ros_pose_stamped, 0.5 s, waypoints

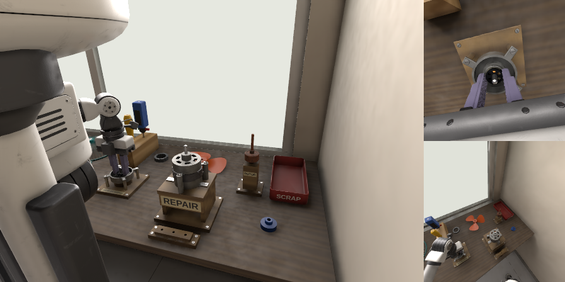R 574 151 60, -1 -1 -100, 0 -100 1, 28. Base. Camera -5 -356 471, 87 28 -41, 29 -96 -3
pose: {position: {x: 0.5735, y: 0.1507, z: 0.0601}, orientation: {x: 1.000, y: -0.003, z: -0.004, w: 0.003}}
gripper: {position: 0.0283}
base: {forward: 0.0000, left: 0.0000, turn_left: 0.000}

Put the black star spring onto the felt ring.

gripper: {position: 0.0433}
